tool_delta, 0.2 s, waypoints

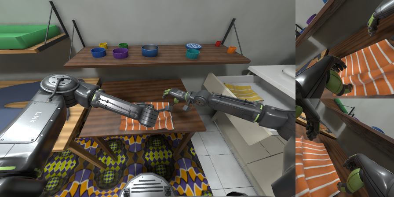R 134 480 455, -30 91 28, -65 -41 64, 52, tips 15 14 124, 21 80 126, 4 80 126, -13 80 122, -28 83 109. L -30 480 338, -6 99 14, 34 15 -93, 52, tips 15 -13 124, 21 -80 126, 4 -80 125, -12 -81 121, -28 -83 109. Base. Head -2 45. Camera 1337, 0 71 70, 100 0 0

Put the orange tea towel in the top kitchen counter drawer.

R500501500500500500501t500499500r500500500l500500500 L499499500500500500499t500500500i500500500m500500500l500500500 B499496505
